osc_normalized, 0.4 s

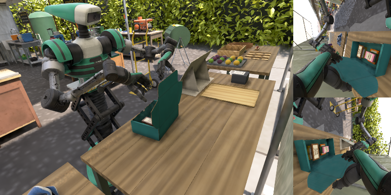R 548 -81 267, 51 36 -78, -57 82 0, 88, tips 15 -5 124, 21 98 126, 4 98 125, -13 99 122, -27 99 105. L 514 175 268, 58 -25 -78, 35 94 -4, 88, tips 15 5 124, 21 -98 125, 4 -98 126, -12 -99 122, -28 -99 105. Base. Camera 1019 -613 618, -58 67 -46, 78 62 -9

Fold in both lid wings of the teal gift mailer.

[0.020, 0.028, 0.009, -0.005, -0.028, 0.041, -0.82, 0.000, 0.000, 0.000, 0.000, 0.000, 0.000, 0.000, 0.000, 0.000, 0.000, 0.000, 0.000, 0.000, 0.000, 0.000, 0.014, 0.011, 0.011, 0.023, -0.035, -0.054, -0.84, 0.000, 0.000, 0.000, 0.000, 0.000, 0.000, 0.000, 0.000, 0.000, 0.000, 0.000, 0.000, 0.000, 0.000, 0.000, 0.000, 0.000, 0.000]
